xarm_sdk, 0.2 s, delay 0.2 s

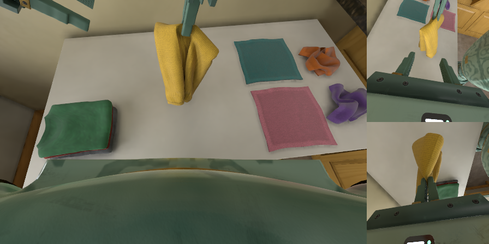R 451 -6 1083, -3 20 -98, -99 -14 0, 4. L 438 190 1124, 8 -76 -64, -99 -11 1, 60. Base. Head 0 69. Camera 145 0 1290, 36 0 -93, 0 -100 0
right.set_servo_cartesian([450.6, -5.8, 1083.3, -179.9, 11.9, -82.2])
right.set_gripper_position(32)
left.set_servo_cartesian([438.2, 190.0, 1123.9, 179.2, -49.9, -82.9])
left.set_gripper_position(460)
base.move(0.0, 0.0, 0.0)
head.move(0.1, 68.8)

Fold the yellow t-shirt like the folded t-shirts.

right.set_servo_cartesian([450.8, -5.4, 1083.1, -178.1, 11.4, -71.3])
right.set_gripper_position(0)
left.set_servo_cartesian([438.4, 160.7, 1113.0, 179.1, -54.5, -82.9])
